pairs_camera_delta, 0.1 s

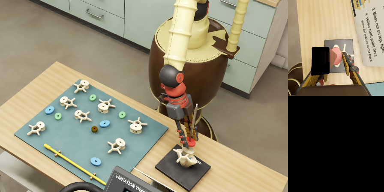R 166 159 1597, 26 82 50, -63 54 -56, 33. Base. Camera 1417, 5 -70 -72

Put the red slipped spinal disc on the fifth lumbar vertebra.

position x=+0 y=+17 z=+20 rotation rx=-0.2 ry=-0.1 rz=+0.1 grip=-5 | base forward=+0 left=+0 turn_left=+0.0
